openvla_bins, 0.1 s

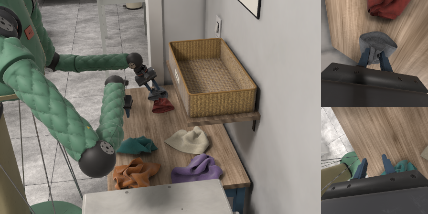R -175 34 1828, 7 59 80, 99 4 -13, 43. L -32 -96 2181, 50 70 51, -85 51 14, 30. Base. Camera 1871, -3 -85 -52

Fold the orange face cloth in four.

128 128 128 128 128 128 99 126 125 126 128 125 133 81 128 128 128
